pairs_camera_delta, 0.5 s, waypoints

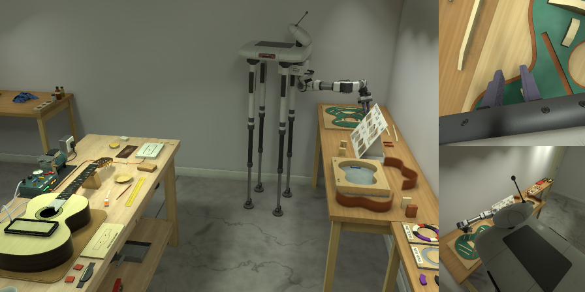R 1194 -282 3344, 17 98 2, -92 17 -35, 26. Base. Camera 1256, -1 -90 -43

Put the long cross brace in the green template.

position x=+96 y=+61 z=-121 rotation rx=+1.1 ry=+28.7 rz=+13.3 | base forward=+0 left=+0 turn_left=+0.0
